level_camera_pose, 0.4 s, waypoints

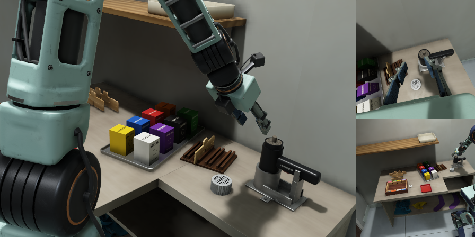R 205 348 782, 48 72 50, 72 1 -70, 58. Base. Camera 556, 2 41 91, 100 -5 0
R551587445548572550572501430058 B500500500

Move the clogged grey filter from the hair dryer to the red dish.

R563587445555561557572500431058
